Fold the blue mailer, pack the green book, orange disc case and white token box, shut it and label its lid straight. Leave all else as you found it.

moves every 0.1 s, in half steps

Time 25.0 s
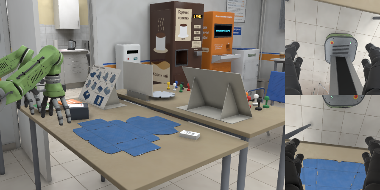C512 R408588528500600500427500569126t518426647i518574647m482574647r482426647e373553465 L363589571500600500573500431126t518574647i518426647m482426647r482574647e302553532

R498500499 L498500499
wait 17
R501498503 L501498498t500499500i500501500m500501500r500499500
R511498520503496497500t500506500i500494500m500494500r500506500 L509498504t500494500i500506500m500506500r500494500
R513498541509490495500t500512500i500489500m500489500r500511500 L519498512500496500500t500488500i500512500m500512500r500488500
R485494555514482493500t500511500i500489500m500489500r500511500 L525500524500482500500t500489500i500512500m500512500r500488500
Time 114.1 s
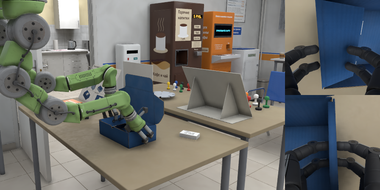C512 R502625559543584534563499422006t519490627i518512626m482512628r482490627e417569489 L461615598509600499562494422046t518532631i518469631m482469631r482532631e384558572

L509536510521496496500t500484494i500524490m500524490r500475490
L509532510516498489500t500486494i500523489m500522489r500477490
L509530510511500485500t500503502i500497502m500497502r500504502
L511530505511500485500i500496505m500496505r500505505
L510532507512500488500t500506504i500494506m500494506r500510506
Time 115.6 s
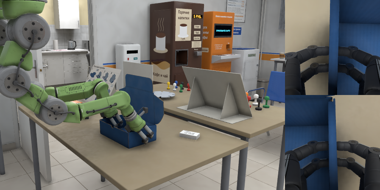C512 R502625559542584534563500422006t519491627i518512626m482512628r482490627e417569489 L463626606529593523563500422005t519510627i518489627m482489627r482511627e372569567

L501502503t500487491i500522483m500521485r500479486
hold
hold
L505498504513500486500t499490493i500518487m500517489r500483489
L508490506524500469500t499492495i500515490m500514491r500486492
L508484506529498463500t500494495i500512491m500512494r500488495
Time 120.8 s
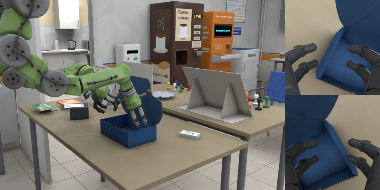C512 R498601558534590527513523404058t518464637i518538639m482538639r482462639e418544491 L456599603544582536586472458058t519536637i518462639m482462639r482537639e353550560

R469490497520590535500t500483506i500518505m500518505r500482505 L435500465453426488500t499518506i500482505m500482505r500518505
R469490497518590534500t500484502i500519502m500519502r500481502 L435500463456424492500t500517501i500481502m500481502r500519502
R469492495516592533500t500488500r500486501 L436500466457422494500t500513500m500486501r500514501
R471492496513592530500t500493500 L436500466460422496500
R471492496511592529500t500497500 L436502466462420497500
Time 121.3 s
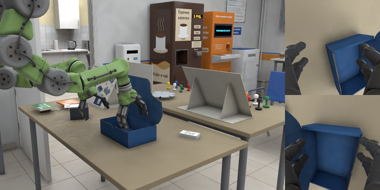C512 R488598557522596517423528442108t518438647i518562646m482562647r482437647e419543493 L437599592529593524581463546109t518563647i518438647m482438647r482562647e344550558

R469492495510594528500m500501500 L436502466465418500500
R469492495506596527500 L436500466466418503500
R470492498503596523500 L435500463470418504500
R470492498502594520500 L436500466473416506500
R469492495500594520500 L436502466474416508500
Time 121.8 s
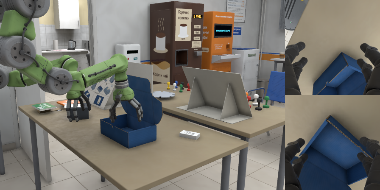C512 R480596556511599508404508528110t518437647i518562646m482563647r482437647e420543495 L419599582514598512521485597110t518563647i518438647m482437647r482563647e337549556

R472492494498596519500 L438502466476416509500
R477494497495598517500 L448500473481414514500
R483494499494590515500e514492517 L463502480485420515500
R492498499496556509500e509492510 L482502490490452509500
L495500498497484503500
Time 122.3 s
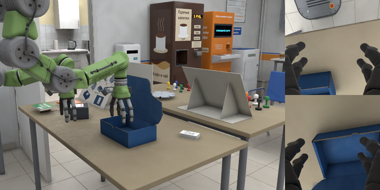C512 R475595555500600500450500587110t518437647i518562646m482563647r482437647e423542499 L408600576501600501456499590110t518563647i518438647m482437647r482563647e334549555

hold
R496498498
hold
hold
L496498498
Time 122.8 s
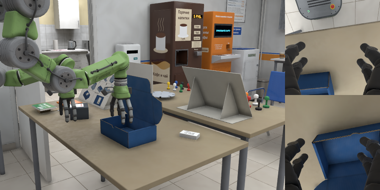C512 R474595555500600500453500588110t518437647i518562646m482563647r482437647e423542499 L407600576500600500453500588110t518563647i518438647m482437647r482563647e334549555

hold
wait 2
Lt500502500i500497500m500498500r500502500
Lt500512496i500487497m500488497r500512497
Lt500525490i500473491m500474491r500526491
Lt500531484i500467484m500467484r500533484
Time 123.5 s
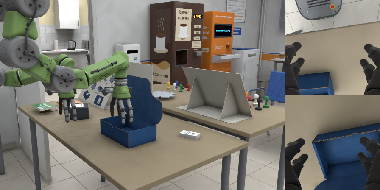C512 R474595555500600500453500588110t518437647i518562646m482563647r482437647e423542499 L407600576500600500453500588124t518571645i518430645m482430645r482570645e334549555

Lt500524485i500473484m500472484r500528484
Lt500515489m500484489r500516489
Lt500506495i500493495
Lt500502498
hold
Rt500498500i500503500m500503500r500498500
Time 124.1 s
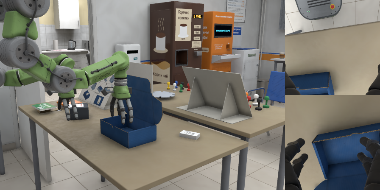C512 R474595555500600500453500588110t518437647i518562646m482563647r482437647e423542499 L407600576500600500453500588126t518601627i518398629m482399629r482601630e334549555

Rt500488496i500513497m500513497r500488497
Rt500475490i500527491m500526491r500474491
Rt500469484i500533484m500533484r500467484
Rt500475485i500527485m500527485r500472485
Rt500486489m500516489r500484489
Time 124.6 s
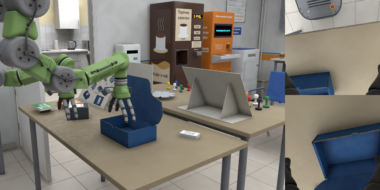C512 R474595555500600500453500588126t518402630i518598632m482598632r482400631e423542499 L407600576500600500453500588126t518601627i518398629m482399629r482601630e334549555

Ri500507495
Rr500500499
Rr500499498
B500502500
B502507502
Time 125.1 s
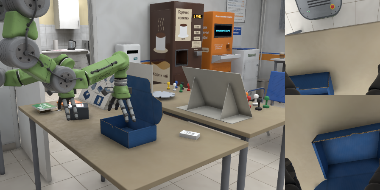C512 R474595555500600500453500588126t518399627i518602629m482601629r482402633e423542499 L407600576500600500453500588126t518601627i518398629m482399629r482601630e334549555

R498498499 B504514504
B506522506
R495498507498500499500 B508529508
B510536511
B511542512
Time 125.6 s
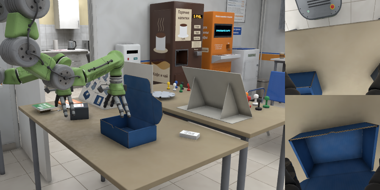C512 R466595573500600500450500587126t518399627i518602629m482601629r482402633e418542513 L398600592500600500451500587126t518601627i518398629m482399629r482601630e327549566

B512548513
B513552515
B514556516
B515559517
B516562518
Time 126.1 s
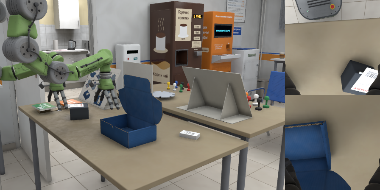C512 R449595608500600500445500584126t518399627i518602629m482601629r482402633e404542544 L380600622500600500445500584126t518601627i518398629m482399629r482601630e311549592

B516564518
B516565518
B516564518
B516563518
B516561518
